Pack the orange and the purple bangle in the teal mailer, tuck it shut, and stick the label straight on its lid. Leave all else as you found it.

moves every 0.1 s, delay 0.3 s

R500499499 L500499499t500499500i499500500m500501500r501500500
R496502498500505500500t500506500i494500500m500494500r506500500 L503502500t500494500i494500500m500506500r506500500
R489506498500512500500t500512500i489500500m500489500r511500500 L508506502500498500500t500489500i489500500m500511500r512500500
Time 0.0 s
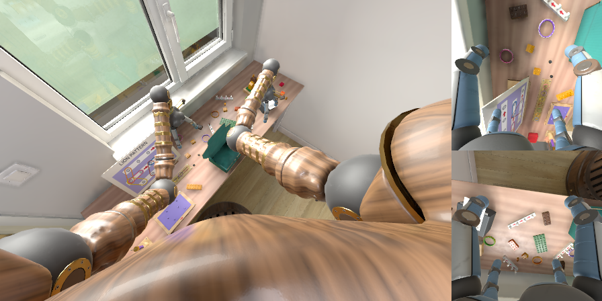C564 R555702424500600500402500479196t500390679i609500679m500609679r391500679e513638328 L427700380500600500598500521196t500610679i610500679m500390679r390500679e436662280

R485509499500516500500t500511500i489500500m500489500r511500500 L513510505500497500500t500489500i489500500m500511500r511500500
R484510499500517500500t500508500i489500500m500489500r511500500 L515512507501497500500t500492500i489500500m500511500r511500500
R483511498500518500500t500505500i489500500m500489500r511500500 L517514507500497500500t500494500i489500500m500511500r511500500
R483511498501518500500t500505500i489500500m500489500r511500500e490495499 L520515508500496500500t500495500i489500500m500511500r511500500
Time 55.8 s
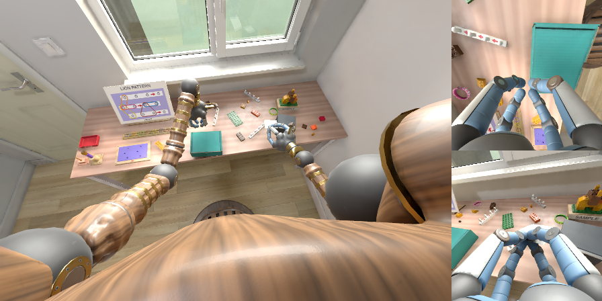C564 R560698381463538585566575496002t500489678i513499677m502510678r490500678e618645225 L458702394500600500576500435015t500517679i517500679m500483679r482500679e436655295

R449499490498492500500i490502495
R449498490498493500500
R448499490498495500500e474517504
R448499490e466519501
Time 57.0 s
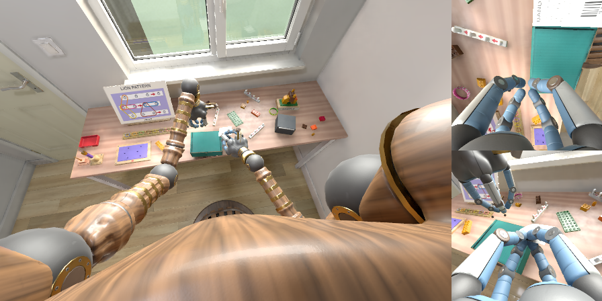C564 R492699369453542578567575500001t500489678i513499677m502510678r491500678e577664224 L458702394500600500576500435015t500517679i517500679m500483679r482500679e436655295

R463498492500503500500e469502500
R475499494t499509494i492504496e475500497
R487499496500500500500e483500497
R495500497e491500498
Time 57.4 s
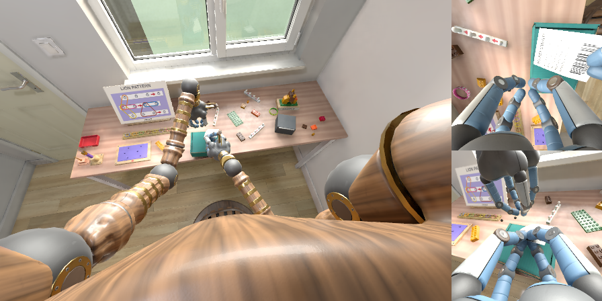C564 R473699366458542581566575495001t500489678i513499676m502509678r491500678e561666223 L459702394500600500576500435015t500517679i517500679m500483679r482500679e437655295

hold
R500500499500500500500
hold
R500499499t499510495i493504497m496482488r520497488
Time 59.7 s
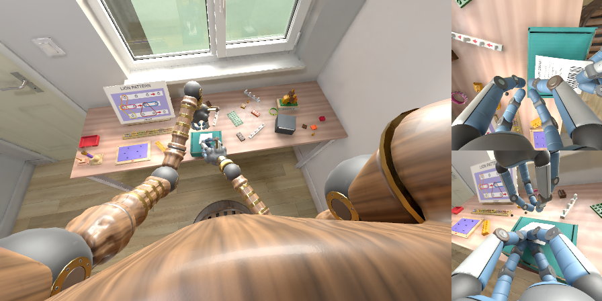C564 R469707361447540575560580500001t500489678i513499677m502509678r491500678e564665222 L462706390500600500575500434015t500517679i517500679m500483679r482500679e438657291

R500504497497500500500 L508514484
R500502498 L505513489
Rt499509495m497482488r521495486 L502511494
Rt499509495 L501508498
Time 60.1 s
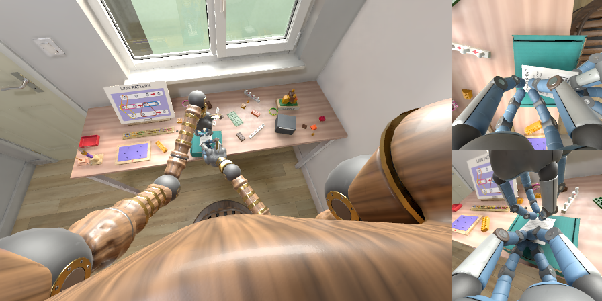C564 R469710360448543573561580496001t500489678i513499677m502509678r491500678e564665222 L467712382500600500575500434015t500517679i517500679m500483679r482500679e439661284

Rt499509495 L500506499
Rt499509495 L500505498i501499500m501499500
Rt499509495 L500505498
Rt499509495
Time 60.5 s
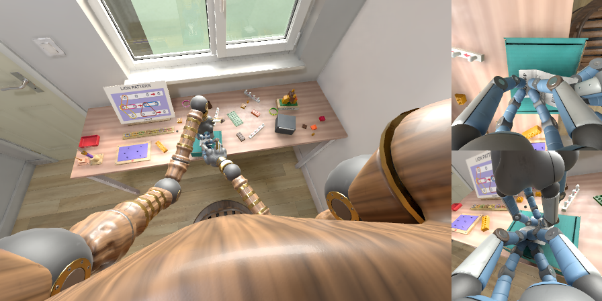C564 R469710360448544573560580496001t500488678i513499677m502509678r491499678e564666222 L467716381500600500575500434015t500517679i517501679m499483679r482500679e439662282

Rt499509495i494504497m497481488 Lt500501500i502499501
Rt499509495 Lm501498501
Rt499509495
Rt499507496i496503498m497486491r516497490 Lt500501501m502497502
Rt500502499i498501499m499495497r506499497 Li503498502
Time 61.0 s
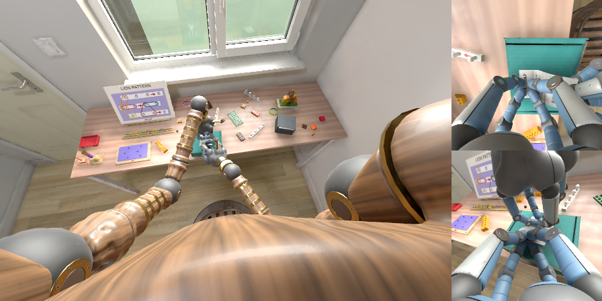C564 R469710360447544573560580496001t500488678i513499677m502509678r491499678e563666223 L467716381500600500575500434014t500517678i517501678m499484678r482500679e439662282

Rt500499500i501500500m500501500r499500500 Lt500502501
Rt500499500m500501500r499500500 Lm502496502
Rt500498500i502500500m500501500r498499500 Li503498502
Rt500497500i503500500m500501499r498499500
Rt500494500i507501500m500506499r492499500 Li504498502
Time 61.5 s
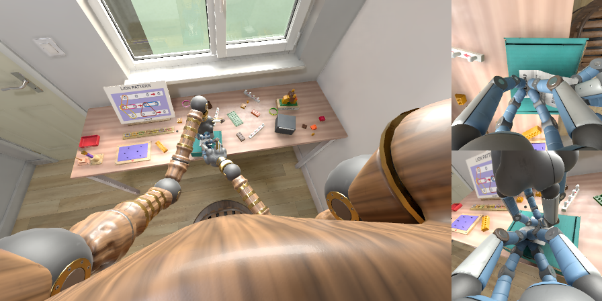C564 R469710360447544573560580496005t500487678i514499677m502511679r490500678e563666223 L467716381500600500575500434014t500517679i517501678m499484678r482500679e439662282

Rt500493500i506501501m499509499r489500500 Lm502495502
Rt500496501m499509500r488499501
Ri500500502m499507501r489498502 Lt500502501i504498503m503495503r500500501
Rm499503501r491497502 Li505498503
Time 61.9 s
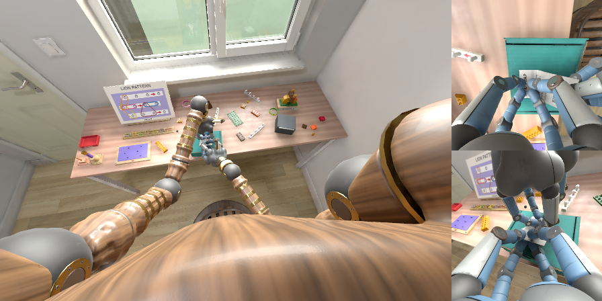C564 R469710360448544573560580496014t500482678i519499677m501515678r487501677e563666223 L467716381500600500575500434015t500517679i517501678m499483678r482500679e439662282

Ri499500501m500499501r493496502
Rm500498500
R499498497 Li506498503m502495503
Rm500498499r498496501
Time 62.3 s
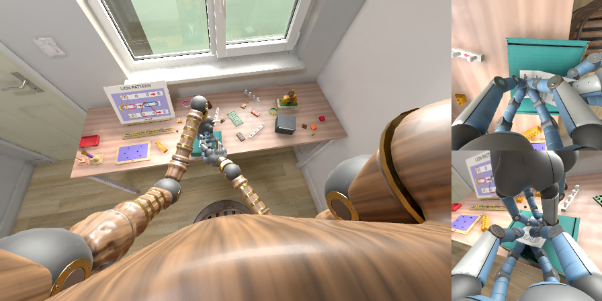C564 R469710360448544573561579496024t500479679i521500679m500523679r477502678e563666223 L467716381500600500575500434016t500518679i516500678m500483679r482500679e439662282

R501498496r502499501 Lm501494503
R501498495r505501500 Li506499503r499501500
R500498494r505502499 Lm500494503
R500496492 Lt500500501i507499503
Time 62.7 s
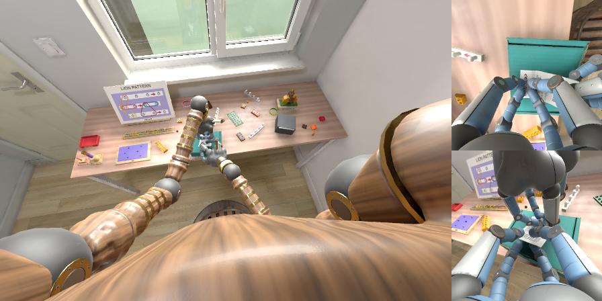C564 R469710360448544573560580496022t500479679i520500679m500521679r474498679e564665222 L467716381500600500575501434016t500518679i517499679m501483679r483499679e439662282

R502494488
R504493485 Li507500503
R510493485 Lt500501500m499494502
R518491488 Lt500501500
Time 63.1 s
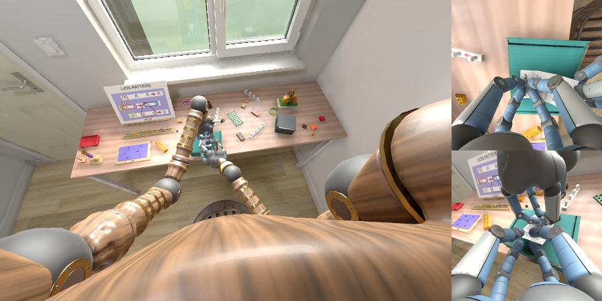C564 R469708356447544573560580496022t500479679i520500679m500521679r479500679e564664218 L467716381500600500575501434016t500518679i517499679m501483679r482500679e439662282

R528491493e525493492
R537491497 Li507501503m499494503
R542491501
R543492504 Li507502503m498494503r500499500
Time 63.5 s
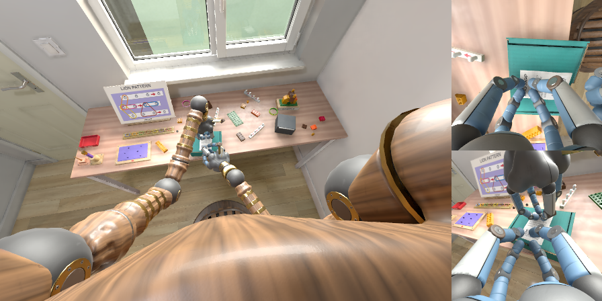C564 R475705351448544573560580496022t500479679i520500679m500521679r479500679e571660213 L467716381500600500575500434016t500518679i517499679m501482679r482500679e439662282

R536493505 Lt500501500
R527495505
R515497503 Lr501500499
R504499501 Li507503503
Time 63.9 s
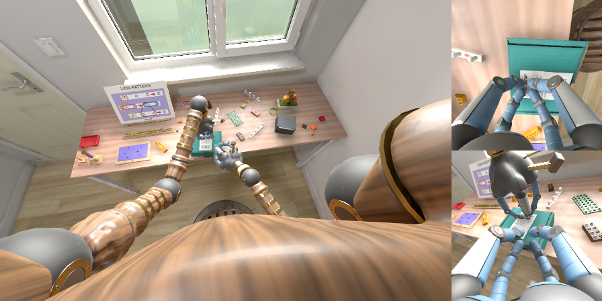C564 R491702351447544573560580496022t500479679i520500679m500521679r479500679e582657212 L467716381500600500575500434016t500518679i518499679m501482679r482500679e439662282

Re501500502 Lm498495503
Lr499500501
Lr499500501
Lt500499500m498494503
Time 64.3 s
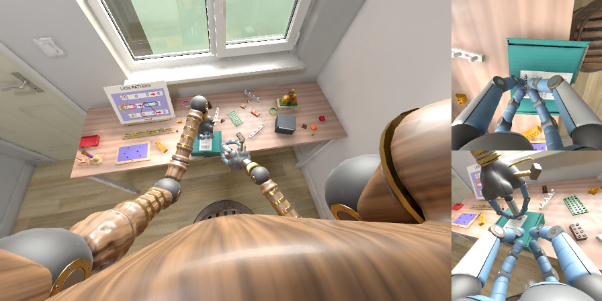C564 R499700353447544573560580496022t500479679i520500679m500521679r479500679e588656212 L467716381500600501575501434017t500518679i518499679m500482679r483500678e439662282

hold
hold
R499500499
hold
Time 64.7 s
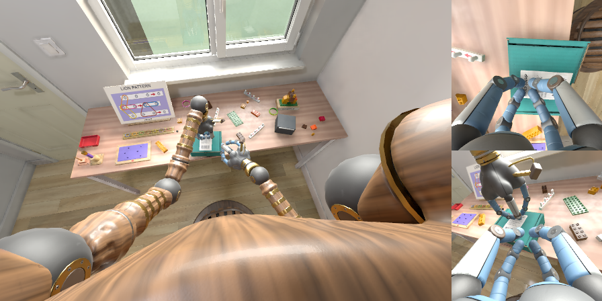C564 R499700353447544573560580496022t500479679i520500679m500521679r479500679e588656212 L467716381500600501575501434016t500518679i518500679m500482679r482500679e439662282

hold
Li506503504m497494503
hold
L499504498
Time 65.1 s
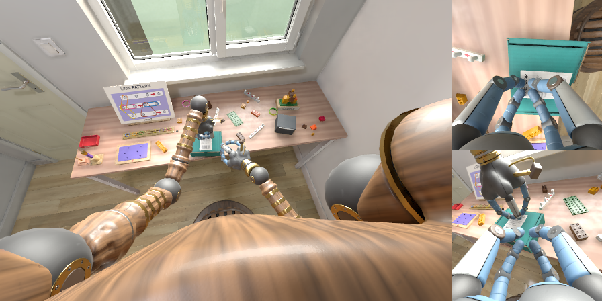C564 R499701353447544573560580496022t500479679i520500679m500521679r479500679e588656212 L467716381500600501575501434016t500518679i518500679m500482679r482500679e439662282

L499500497
L499497494t500505500i512503503m498489503r495500500
L499494488t500511500i518502502m499483501r489500500
L499493485t500512500i519500500m501484499r488500500
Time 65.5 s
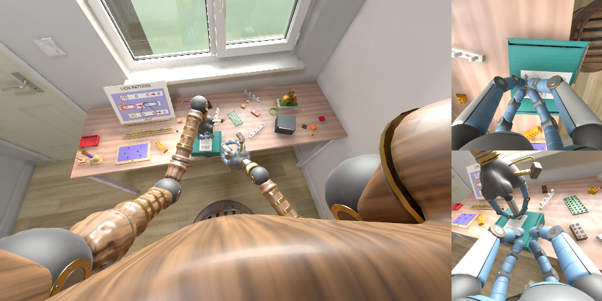C564 R499701353447544573560580496022t500479679i520500679m500521679r479500679e588656212 L467715381500600500575501434018t500518679i519501680m499480680r482500679e439662282

L499494487i506498498m502495498
L500498489i498498497m502502498
L500502491i494498498m501505499
L500504494i496499499
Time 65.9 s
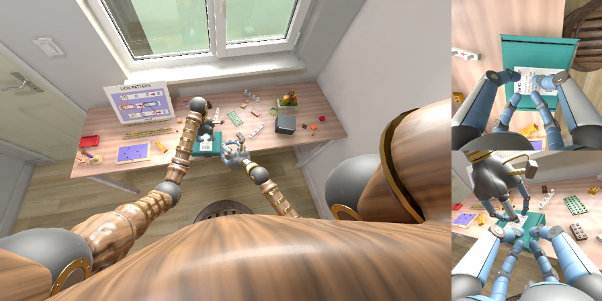C564 R499700352447544573560580496022t500479679i520500679m500521679r479500679e588656212 L467713376500600500575500434046t500530679i537502681m499464680r471500679e439664278

L499506497
L499507498
L499507498
L500505498
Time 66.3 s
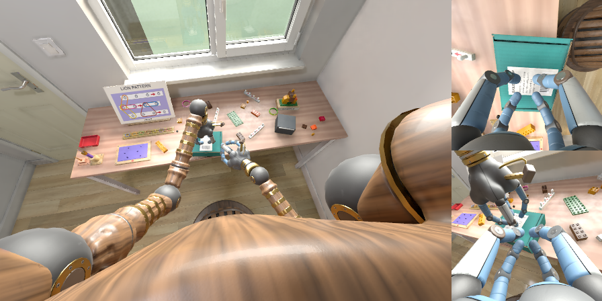C564 R499701352447544573560580496022t500479679i520500679m500521679r479500679e588656212 L467715374500600500575500434042t500531679i531500679m500469679r469500679e439665276

L500505498
L500503498m501499500
L499498497
L500496492
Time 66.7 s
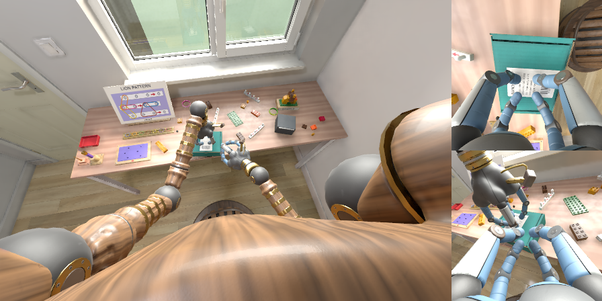C564 R499701353447544573560580496022t500479679i520500679m500521679r479500679e588656212 L467716374500600501575501434041t500531679i530500678m499470678r469500679e439665275

L500496485
L500500484
L500506490
L500507496
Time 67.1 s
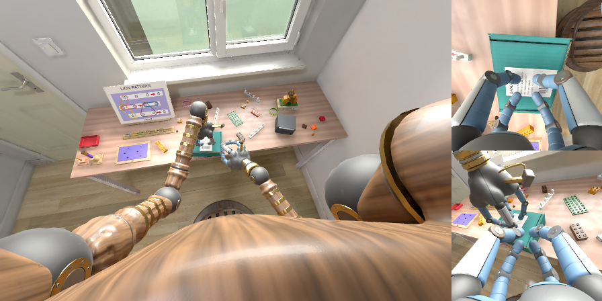C564 R499701352447544573560580496022t500479679i520500679m500521679r479500679e588656212 L467715371500600500575500434042t500531679i531500679m500469679r469500679e439665274

L499505498
L499502497m500500501
L499498496i501500501
L500496494
